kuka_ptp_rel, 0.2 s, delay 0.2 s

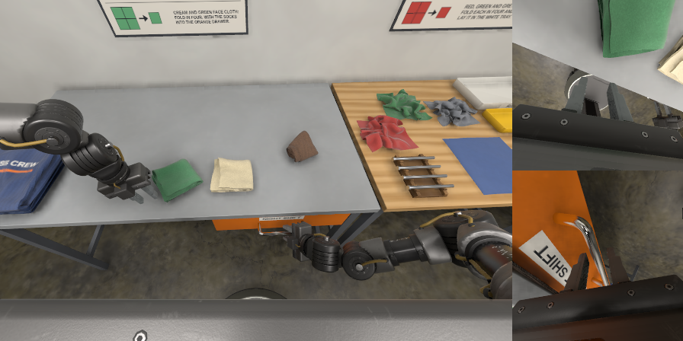R joints 41 35 -115 106 25 -48 -6, 393 -110 724, 55 37 -75, -80 -4 -60, 30. L joints 98 54 -121 121 -57 -6 -10, 427 320 927, 5 -16 -99, 30 -94 17, 33. Torso joints 801. Base. Head 0 54. Camera 123 0 1486, 58 0 -81, 0 -100 0

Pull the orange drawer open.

R: GRIP(18.0)
